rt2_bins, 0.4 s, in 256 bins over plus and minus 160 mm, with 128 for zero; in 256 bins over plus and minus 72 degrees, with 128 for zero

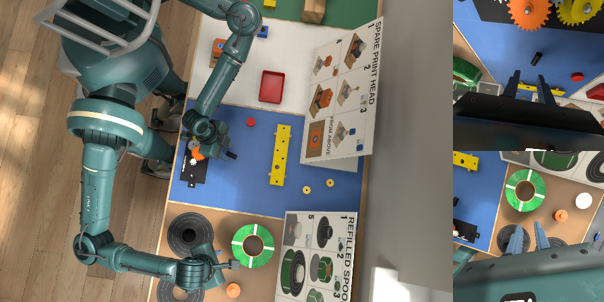R 378 -488 172, 29 17 -94, 50 -87 0, 24. L 348 -164 76, 47 -15 -87, 18 98 -7, 34. Base. Camera 382 -445 1368, -3 22 -98, 99 16 1

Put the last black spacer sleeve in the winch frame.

0 128 128 128 128 128 128 200 133 132 116 133 123 117 176 128 128 128
